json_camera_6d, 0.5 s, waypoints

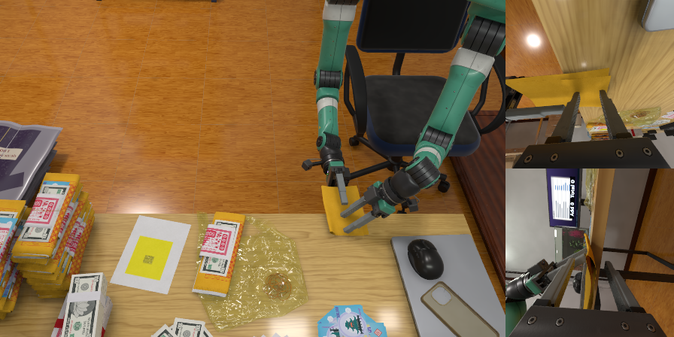R 247 109 1226, 4 76 -65, -2 65 76, 58. L 251 141 1177, -60 54 59, 4 76 -65, 37. Base. Camera 998, 2 -65 -76
{"right": {"position": [0.247, 0.109, 1.226], "rotation": [-0.999, 0.014, -0.044, -0.024, 0.647, 0.762], "gripper": 0.058}, "left": {"position": [0.251, 0.141, 1.177], "rotation": [0.802, 0.362, 0.476, 0.041, 0.760, -0.648], "gripper": 0.037}, "base": [0.000, 0.000, 0.000]}

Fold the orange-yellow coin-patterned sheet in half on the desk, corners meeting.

{"right": {"position": [0.247, 0.109, 1.227], "rotation": [-0.999, 0.014, -0.044, -0.024, 0.647, 0.763], "gripper": 0.001}, "left": {"position": [0.251, 0.141, 1.183], "rotation": [0.807, 0.357, 0.471, 0.038, 0.764, -0.644], "gripper": 0.038}, "base": [0.000, 0.000, 0.000]}
